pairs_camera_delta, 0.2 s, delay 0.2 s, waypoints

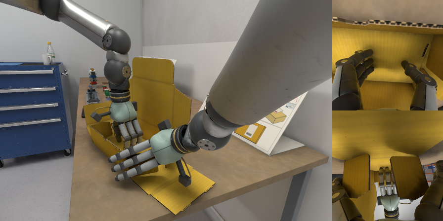R -52 122 505, -57 37 73, -72 20 -66, 126, tips 0 -103 125, 23 101 129, 0 103 129, -23 104 127. L -136 106 602, 2 95 33, -67 -23 71, 64, tips 0 41 145, 23 -41 146, 0 -40 147, -23 -40 147. Base. Camera 310, 3 -95 -31

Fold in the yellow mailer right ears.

R: position x=+2 y=+0 z=+4 rotation rx=+0.2 ry=-0.3 rz=-0.3 thumb thumb_x=+0 thumb_y=+1 thumb_z=+1 index index_x=+0 index_y=-12 index_z=+8 middle middle_x=+0 middle_y=-12 middle_z=+8 ring ring_x=+0 ring_y=-1 ring_z=+1 | L: position x=-2 y=+15 z=+6 rotation rx=+1.5 ry=-0.2 rz=-0.7 grip=+8 thumb thumb_x=+0 thumb_y=+9 thumb_z=+1 index index_x=+0 index_y=-24 index_z=+0 middle middle_x=+0 middle_y=+0 middle_z=+0 ring ring_x=+0 ring_y=+0 ring_z=+0 | base forward=+0 left=-1 turn_left=+0.0
